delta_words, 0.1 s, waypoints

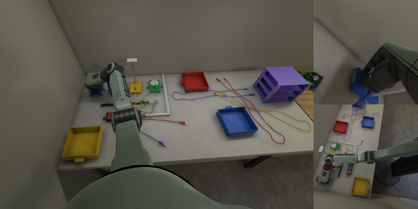R -398 678 660, -26 94 24, -96 -26 -1, 0, tips 15 45 147, 21 70 151, 9 54 75, -13 51 68. Base. Head -17 51. Camera 721, 0 78 63, 100 0 0

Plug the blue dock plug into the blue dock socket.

R left 1 down 17 tipnear 1 tipright 1t507524491i506471487m500500501r500499500 B500500500 E501500
